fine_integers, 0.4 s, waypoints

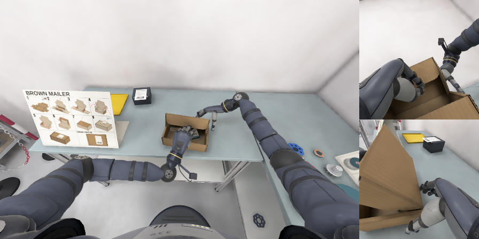R 575 -128 917, -40 30 -87, 61 79 0, 92, tips 15 -6 125, 21 100 125, 4 100 125, -13 101 121, -28 100 104. L 486 -56 976, 83 -47 -31, -32 6 -94, 0, tips 13 -39 124, 18 -49 125, 6 -44 71, -10 -40 63, -21 -39 57. Base. Head 1 49. Camera 128 2 1468, 65 2 -76, 2 -100 0
57457,-12812,91689,-8538,-24946,-2253,9162,1511,-642,12470,2102,10031,12550,414,10010,12539,-1270,10103,12138,-2771,10025,10443,48596,-5579,97553,-12009,18255,-14103,0,1265,-3877,12367,1840,-4914,12498,647,-4359,7125,-952,-4007,6322,-2110,-3914,5715,0,0,0,245,8567

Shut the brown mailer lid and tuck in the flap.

57429,-12814,91647,-8514,-24949,-2235,9162,1513,-691,12444,2175,9884,12537,419,10024,12539,-1273,10106,12134,-2767,10056,10493,48417,-5586,97640,-12012,18260,-14099,0,1365,-4371,12243,1842,-5014,12498,647,-4359,6925,-1052,-4107,6122,-2117,-4036,5494,7,-2,-4,239,8567
